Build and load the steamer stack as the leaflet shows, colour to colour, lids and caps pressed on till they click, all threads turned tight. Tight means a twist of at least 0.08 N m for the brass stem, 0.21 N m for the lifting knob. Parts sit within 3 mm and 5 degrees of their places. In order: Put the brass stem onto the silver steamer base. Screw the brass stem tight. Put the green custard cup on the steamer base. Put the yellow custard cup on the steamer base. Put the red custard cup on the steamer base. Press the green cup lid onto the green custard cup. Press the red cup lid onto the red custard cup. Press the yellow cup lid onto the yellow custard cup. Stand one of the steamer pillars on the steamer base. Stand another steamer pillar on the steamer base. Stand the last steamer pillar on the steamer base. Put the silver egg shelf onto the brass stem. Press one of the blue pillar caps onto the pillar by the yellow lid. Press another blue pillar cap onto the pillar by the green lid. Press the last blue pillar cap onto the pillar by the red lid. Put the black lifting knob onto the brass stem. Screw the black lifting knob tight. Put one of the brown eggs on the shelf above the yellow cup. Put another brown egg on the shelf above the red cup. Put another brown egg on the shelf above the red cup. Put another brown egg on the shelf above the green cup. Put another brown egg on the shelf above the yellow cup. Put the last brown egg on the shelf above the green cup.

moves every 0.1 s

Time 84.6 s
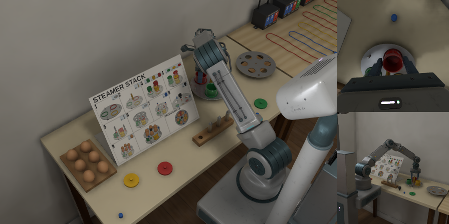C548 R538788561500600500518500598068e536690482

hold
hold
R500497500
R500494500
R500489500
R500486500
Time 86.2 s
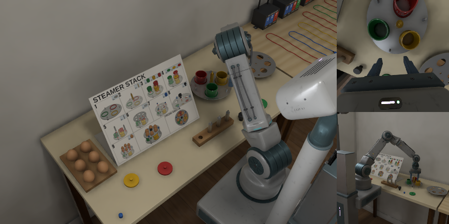C548 R573777543500600500518500598060e552669473

R552503472
R552504472500500500496
R550507473
R546510476499500499496
R536513482
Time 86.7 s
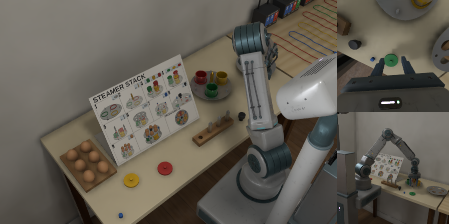C548 R599780530500600500518500598048e564664472

R523516488499500500496
R511514494500500500500
R504507498500500500496
hold
R500500500500500500496
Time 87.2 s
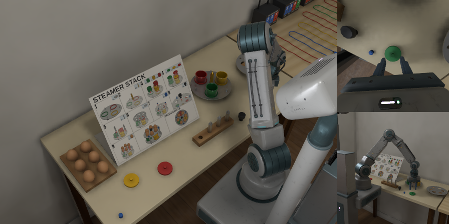C548 R605784527500600500518500598040e568665475

R500500500
R499501500500500500496
R499506501
R498512501
R499517501
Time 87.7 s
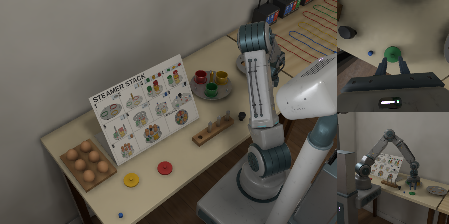C548 R605787527500600500518500598032e568666476

R500518500
R500516500
R500512500
hold
hold
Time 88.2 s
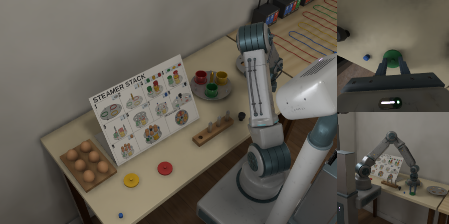C548 R604794527500600500518500598032e569670480

R500500500
R500500500500500500468
hold
hold
hold
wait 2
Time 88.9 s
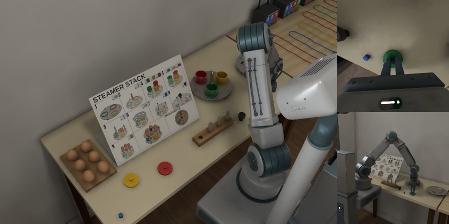C548 R605794527500600500518500598011e569670480

R500496500
R498492500
R492485501
R484481503
R470478508
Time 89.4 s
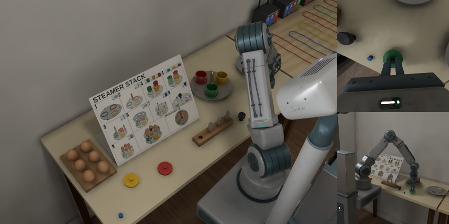C548 R600787528500600500518500598011e566667476

R458479510
R450481512
R449481512
R449482513
R448482513
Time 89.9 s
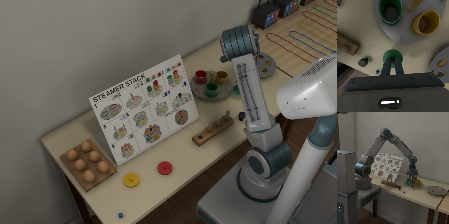C548 R576778533500600500518500598011e554665468

R447483513
R448484512
R451489512
R457495510
R469503508
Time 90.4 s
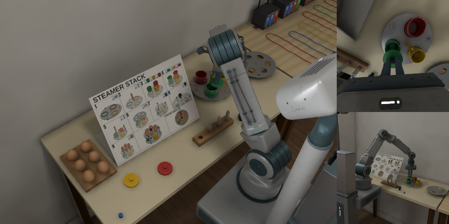C548 R552772539500600500518500598011e544667465

R481508505
R492508502
hold
hold
hold
hold
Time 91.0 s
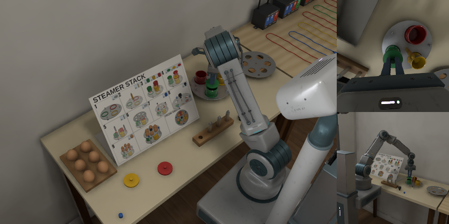C548 R549775540500600500518500598011e542669466

R500505500
R500510500501500500500
R501513500
R501512500
R500509500
